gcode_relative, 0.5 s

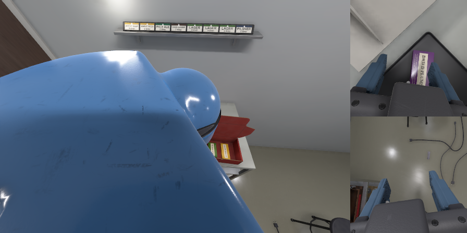R 470 -222 89, 59 -1 -81, -1 -100 0, 70. L -100 703 73, -51 -25 -82, -43 90 0, 74. Base. Head 80 52. Camera 42 75 795, 11 61 -79, 99 -17 0

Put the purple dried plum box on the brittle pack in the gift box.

T2 G91 G1 X-12.0 Y24.4 Z-6.5 A-0.6 B1.5 C1.8 S74.2
